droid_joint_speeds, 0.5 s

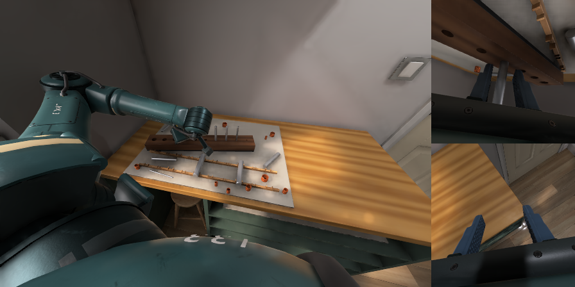R joints 121 79 -96 120 -99 78 42, 471 -351 233, 64 -1 -77, 0 -100 1, 60. L joints 101 69 -112 132 -130 107 -52, 387 391 65, 29 64 -71, -92 40 0, 32. Torso joints 264. Base. Head 35 42. Camera 98 47 416, 61 42 -67, 57 -82 0

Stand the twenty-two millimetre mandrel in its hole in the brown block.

[-0.01, 0.01, -0.01, 0.01, -0.01, -0.01, 0.00, 0.46, 0.30, -0.35, 0.07, 0.16, 0.35, 0.05, 0.89, 0.71, 0.005, 0.000, 0.000, 0.000, 0.00, 0.00]
